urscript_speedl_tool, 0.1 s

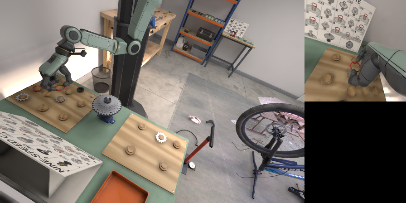R -323 546 536, 15 98 -12, -61 0 -79, 20, tips 22 29 129, 23 83 130, 8 53 83, -13 50 73. Base. Camera 637, 18 68 71, 97 -26 0

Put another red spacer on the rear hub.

speedl(in_tool([0.213, -0.086, -0.070, 0.12, 0.03, 0.01]), a=5)
rq_move(245)
set_thumb([0.000, 0.000, 0.000])
set_index([0.008, -0.023, 0.003])
set_middle([0.000, 0.000, -0.009])
set_ring([0.000, 0.000, 0.000])
set_base([0.000, 0.000, 0.00])
